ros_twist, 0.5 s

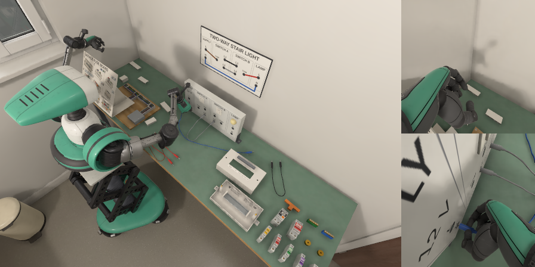R 648 -42 51, 43 47 -77, 4 -86 -50, 0, tips 17 36 106, 18 56 109, 7 45 63, -10 43 56, -22 42 51. L 459 522 343, 59 -30 -75, -57 -81 -13, 14, tips 17 -26 107, 17 -67 108, 6 -43 74, -10 -40 66, -22 -39 60. Base. Camera -68 -809 1146, 45 39 -80, 68 -73 2

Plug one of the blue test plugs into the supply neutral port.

right_twist: {linear: {x: 0.006, y: 0.001, z: 0.000}, angular: {x: 0.00, y: 0.00, z: 0.00}}
right_gripper: {position: 0.000}
right_thumb: {thumb_x: 0.000, thumb_y: 0.000, thumb_z: 0.000}
right_index: {index_x: 0.000, index_y: 0.000, index_z: 0.000}
right_middle: {middle_x: 0.000, middle_y: 0.000, middle_z: 0.000}
right_ring: {ring_x: 0.000, ring_y: 0.000, ring_z: 0.000}
right_little: {little_x: 0.000, little_y: 0.000, little_z: 0.000}
left_twist: {linear: {x: 0.000, y: 0.000, z: 0.000}, angular: {x: 0.00, y: 0.00, z: 0.00}}
left_gripper: {position: 0.014}
left_thumb: {thumb_x: 0.000, thumb_y: 0.000, thumb_z: 0.000}
left_index: {index_x: 0.000, index_y: 0.000, index_z: 0.000}
left_middle: {middle_x: 0.000, middle_y: 0.000, middle_z: 0.000}
left_ring: {ring_x: 0.000, ring_y: 0.000, ring_z: 0.000}
left_little: {little_x: 0.000, little_y: 0.000, little_z: 0.000}
cmd_vel: {linear: {x: 0.000, y: 0.000}, angular: {z: 0.000}}
